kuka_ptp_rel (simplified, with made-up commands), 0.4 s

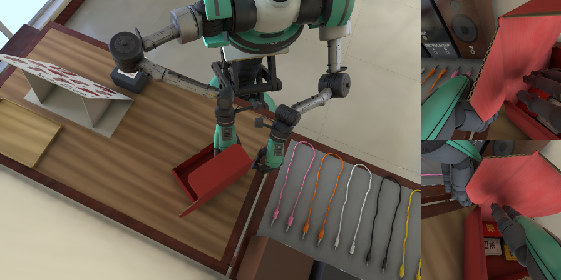R joints 112 74 -107 136 51 -71 76, 461 -220 87, 0 0 -100, 99 -10 0, 30, tips 55 104 74, 27 144 96, 4 153 102, -18 145 98, -40 123 85. L joints 60 7 -56 98 23 -79 70, 538 -136 85, -1 -41 -91, -100 3 -1, 0, tips 15 -44 123, 21 -52 126, 4 -50 125, -13 -51 121, -28 -53 109. Torso joints 183. Base. Camera 720 -365 975, -32 9 -94, 19 98 3

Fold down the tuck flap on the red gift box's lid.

R: PTP_REL {A1 1.13, A2 4.83, A3 1.15, A4 3.86, A5 -1.64, A6 -1.87, A7 0.99}
R: SET_index({index_x -0.5, index_y -0.3, index_z 1.1})
L: PTP_REL {A1 2.19, A2 -4.46, A3 -0.32, A4 -9.01, A5 3.18, A6 3.71, A7 -4.67}
L: GRIP(3.3)
L: SET_thumb({thumb_x -0.6, thumb_y 19.7, thumb_z 3.6})
L: SET_index({index_x 0.8, index_y -16.9, index_z 3.7})
L: SET_middle({middle_x -0.2, middle_y -15.7, middle_z 1.8})
L: SET_ring({ring_x 0.0, ring_y -14.1, ring_z 1.1})
L: SET_little({little_x -0.9, little_y -13.6, little_z 1.0})
